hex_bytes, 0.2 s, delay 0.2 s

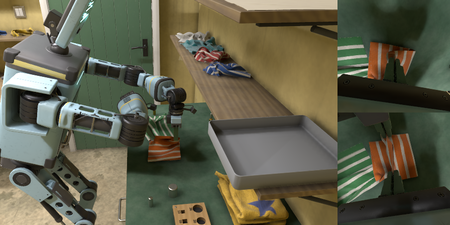R -79 714 1099, 47 87 -12, 2 -14 -99, 3. L 35 720 1098, 0 99 -15, 1 -15 -99, 3. Base. Camera 1600, 0 47 88, 100 0 0

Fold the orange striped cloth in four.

7E777485876E800793FFF80A76D87274F8037EFFCE800800800
